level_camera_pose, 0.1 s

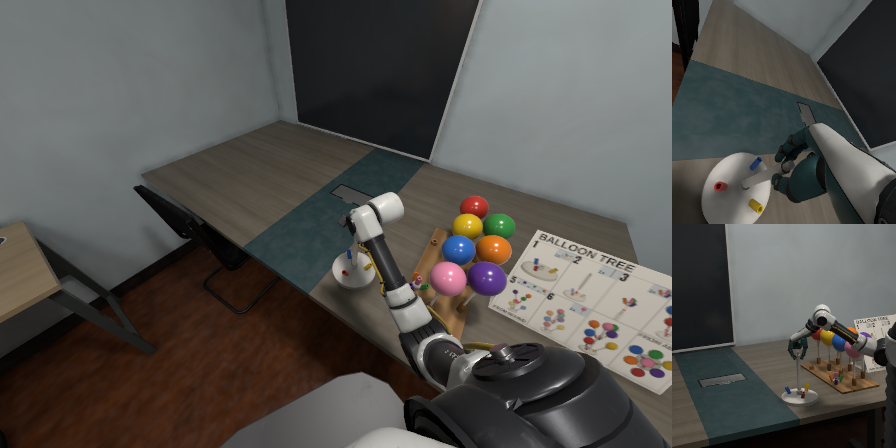R 72 543 515, -1 100 2, -32 -2 95, 15, tips 15 32 124, 24 62 126, 6 62 126, -10 40 66, -21 39 60. Base. Camera 751, 0 69 72, 100 0 0
R518636379499600502468498595015t500500500i500500500m500500500r500500500l500500500 B500500500

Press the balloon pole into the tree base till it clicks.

R518636379499600502468498595010t500506498i500498499m500498499r500500501l500500501
